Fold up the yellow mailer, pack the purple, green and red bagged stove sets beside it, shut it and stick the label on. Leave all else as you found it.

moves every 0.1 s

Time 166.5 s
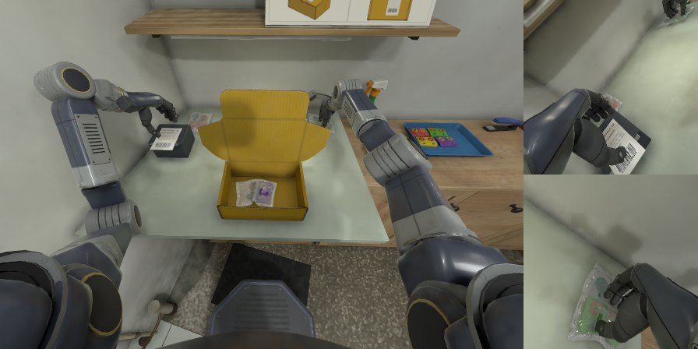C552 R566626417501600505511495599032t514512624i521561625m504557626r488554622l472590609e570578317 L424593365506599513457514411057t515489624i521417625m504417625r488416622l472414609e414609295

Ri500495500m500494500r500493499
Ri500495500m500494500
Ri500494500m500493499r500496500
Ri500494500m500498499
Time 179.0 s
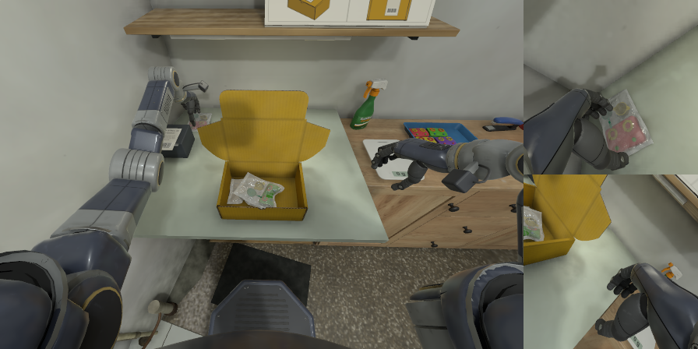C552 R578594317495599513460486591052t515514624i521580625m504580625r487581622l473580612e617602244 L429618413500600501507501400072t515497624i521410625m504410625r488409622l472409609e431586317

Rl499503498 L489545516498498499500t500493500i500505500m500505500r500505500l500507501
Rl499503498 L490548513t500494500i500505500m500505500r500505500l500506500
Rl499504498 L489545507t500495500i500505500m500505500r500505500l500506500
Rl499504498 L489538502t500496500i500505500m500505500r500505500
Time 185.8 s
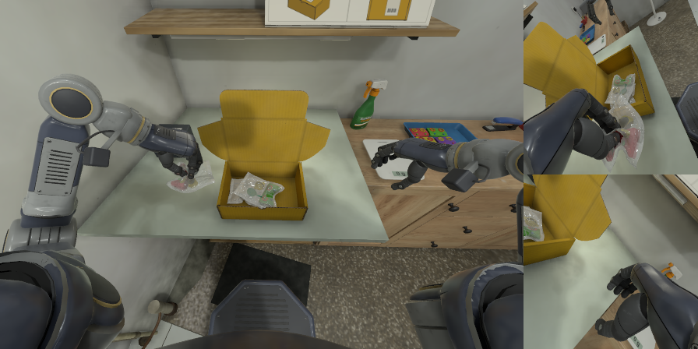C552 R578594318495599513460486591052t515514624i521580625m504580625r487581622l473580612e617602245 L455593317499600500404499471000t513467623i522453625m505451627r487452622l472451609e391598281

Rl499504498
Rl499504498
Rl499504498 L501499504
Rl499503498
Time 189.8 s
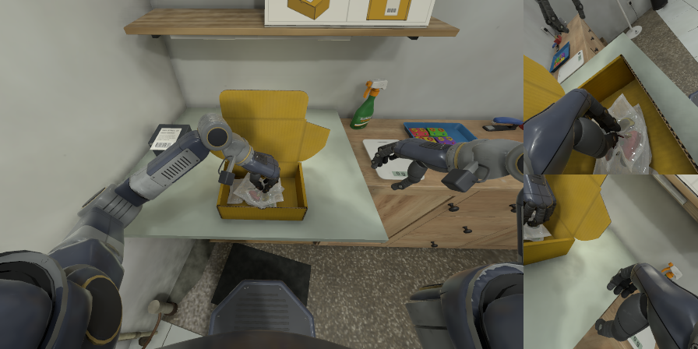C552 R578594318495599513460486591052t515514624i521580625m504580625r487581622l473579612e617602245 L502619323500600500400500495000t510465623i521454624m504450627r487451622l472451610e413602301

Rl499504498 Lt505514501i500472503m500476499r499471501l498475501
Rl499504498 Lt504523502i500467501m501476499r500475500l500475500
Rl499504498 Lt503526502i499476498r502481498l502483499
Rl499503498 Lt501518500m500489499r502489497l501491499
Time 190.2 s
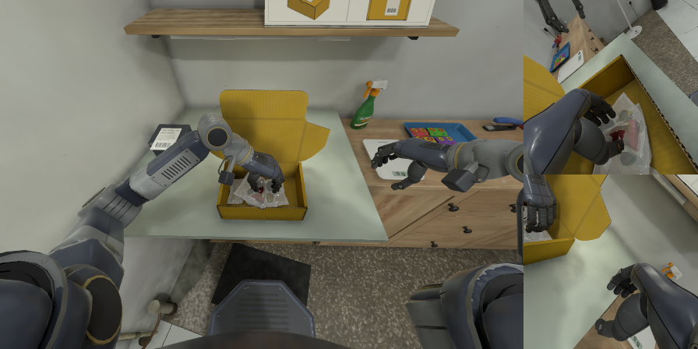C552 R578594317495599513460486591052t515514624i521580625m504580625r487581622l473580612e617602245 L502619323500600500400500495044t515483624i521422626m504426626r487423623l471423611e413602301

Rl499503498 Li500496499r501495499l502494499
Rl499503498 Lt500504500i501500500m500494500r499499500l501496499
Rl499504498 Lt500497500i500501500m500498500
Rl499504498 Lt500495500
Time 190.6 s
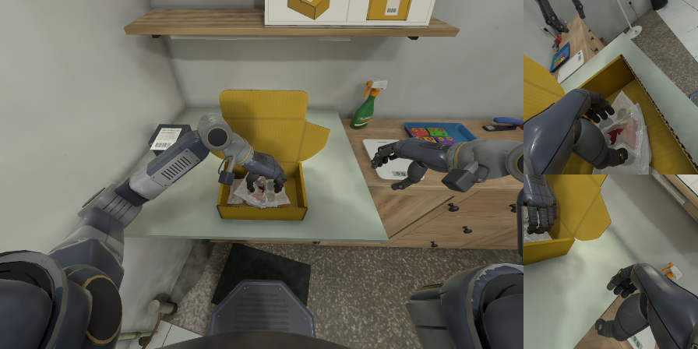C552 R578594317495599513460486591052t515514624i521580625m504580625r487581622l473580612e617602245 L502619323500600500400500495057t515491624i521419625m504419625r487419621l472418609e413602301

Rl499504498 Lt500492500i500502500m500502500r500505500l500505500
Rl499503498 Lt500487500i500506500m500504500r500506500
Rl499503498 Lt500484498i500509499m500505499l500505500
Rl499503498 Lt500490499i500507500m500504500r500504500l500504500
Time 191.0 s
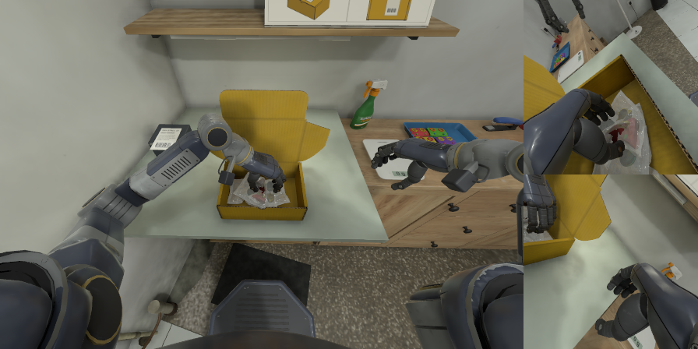C552 R578594317495599513460486591052t515514624i521580625m504580625r487581622l473580612e617602245 L502619323500600500400500495040t515478624i521424625m504423625r487424622l472423609e413602301

Rl499504498 L500498502t500496500i500505500m500504500r500505500l500505500
Rl499504498 L500491503t500501500r500505500l500505500
Rl499504498 L500481503t500502500m500503500r500505500l500505500e496485508
Rl499504498 L500470502r500504500e496478512
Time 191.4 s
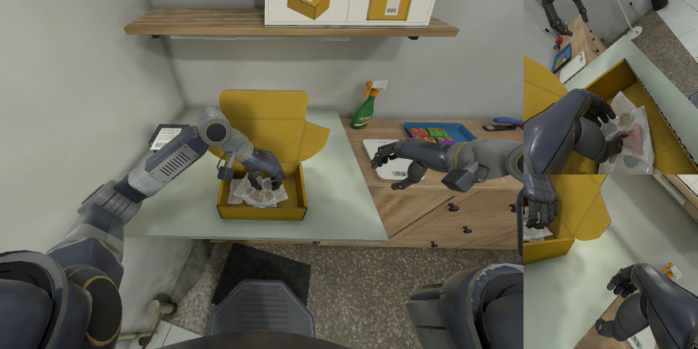C552 R578594317495599513460486591052t515514624i521580625m504580625r487581622l473580612e617602245 L502615324500600500400500495033t515475623i521428625m504427625r487430622l472429609e413599303

Rl499503498 L492464501500499500500t500512501i500492500m500493500r500489500l500488500e492478509
Rl499503498 L477464500500498500500r500488500l500487500e484479501
Rl499503498 L460470499500497500500e472485489
Rl499504498 L444477498500496500500t500503500e463493476
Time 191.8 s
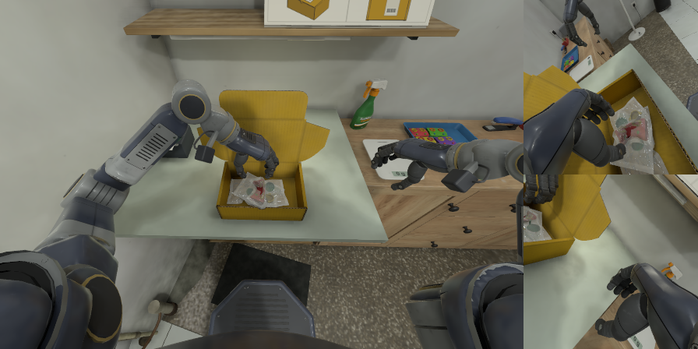C552 R578594317495599513460486591052t515514624i521580625m504580625r487581622l473579612e617602244 L493600323500600501400500492051t515486624i521421625m504420625r487420622l472417610e407592303

Rl499504498 L435485497499492500500e459500465
Rl499504498 L432490497499487500500e459504456
Rl499503498 L432493496499483500500e462505449
Rl499503498 L432494496499481500500e460497441
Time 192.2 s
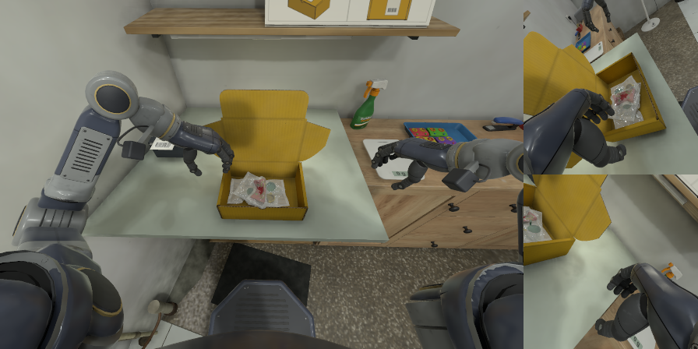C552 R578594317495599513460486591052t515514624i521580625m504580625r487581622l473580612e617602245 L464594320500600501403500474052t515487624i521420625m504420625r487420622l472417609e392595287

Rl499503498 L448496497499485500500e467492448
Rl499504498 L475499499
Rl499504498 L495500502500498501500
Rl499504498
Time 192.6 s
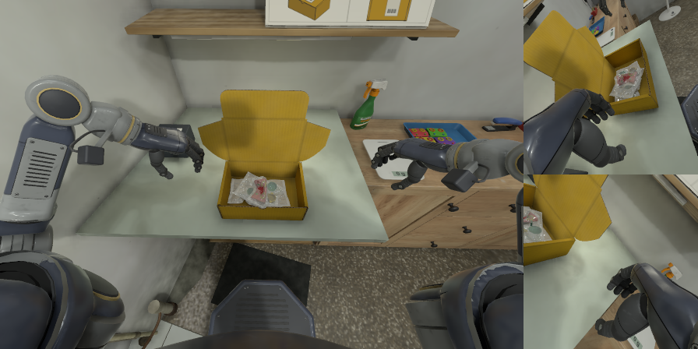C552 R578594318495599513460486591052t515514624i521580625m504580625r487581622l473580612e617602245 L450593319500600500408500461052t515487624i521420625m504420625r487420622l472417609e385593276

Rl499504498
Rl499503498
Rl499503498
Rl499503498
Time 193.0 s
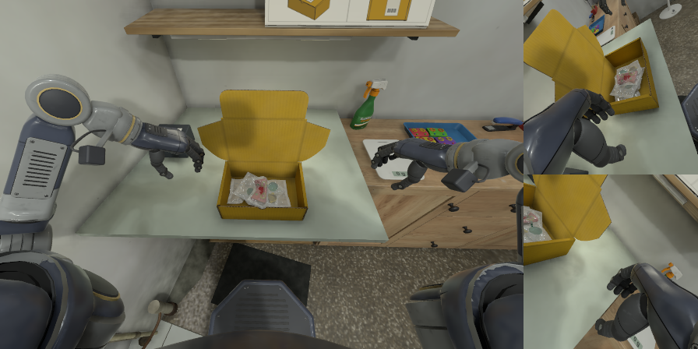C552 R578594318495599513460486591052t515514624i521580625m504580625r487581622l473580612e617602245 L450593319499600500408499461052t515487624i521420625m504420625r487420622l472417609e385593276

Rl499504498
Rl499504498
Rl499504498
Rl499503498 B496500500
Rl499503498 B484501500
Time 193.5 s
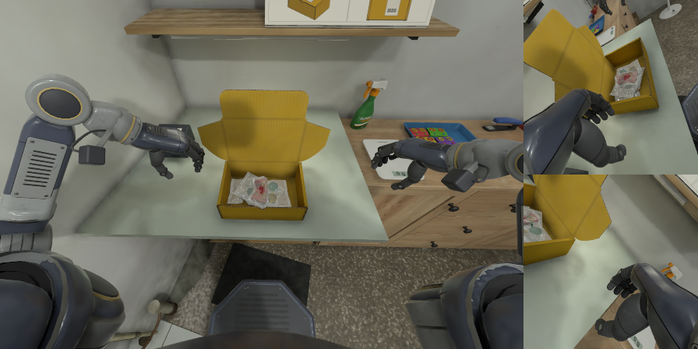C552 R578594317495599512460487591052t515514624i521580625m504580625r487581622l473580612e617602244 L450593319499600500408499461052t515487624i521420625m504420625r487420622l472417609e385593275

Rl499503498 B469501500
Rl499504498 B456501499
Rl499504498 B447502499
Rl499504498 B443502499
